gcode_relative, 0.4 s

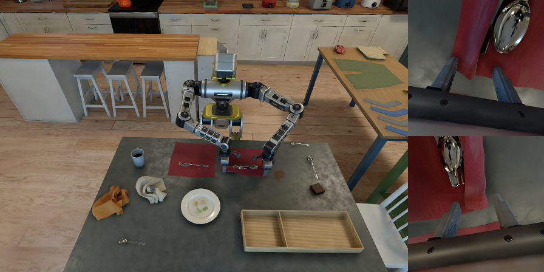R 455 25 24, 2 0 -100, 100 1 2, 53. L 459 279 13, 0 0 -100, -100 -1 0, 57. Base. Camera 1450 -19 1210, -73 -6 -68, -7 100 -1

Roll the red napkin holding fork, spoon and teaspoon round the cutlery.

T1 G91 G1 X-5.2 Y-0.1 Z1.0 A0.0 B0.0 C0.0 S47.6
